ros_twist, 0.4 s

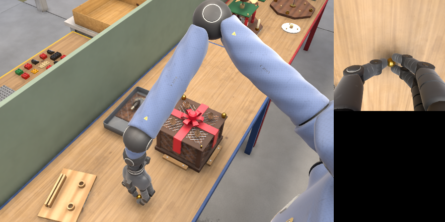R 628 57 35, 0 0 -100, -100 -10 0, 7, tips 0 -15 176, 15 15 178, -15 15 178. Base. Camera 172 504 1161, 41 -56 -72, -79 -61 2

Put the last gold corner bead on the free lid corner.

twist: {linear: {x: -0.001, y: 0.001, z: 0.006}, angular: {x: 0.00, y: 0.00, z: 0.00}}
gripper: {position: 0.000}
thumb: {thumb_x: 0.000, thumb_y: 0.000, thumb_z: 0.000}
index: {index_x: 0.000, index_y: 0.000, index_z: 0.000}
middle: {middle_x: 0.000, middle_y: 0.000, middle_z: 0.000}
cmd_vel: {linear: {x: 0.000, y: 0.000}, angular: {z: 0.000}}
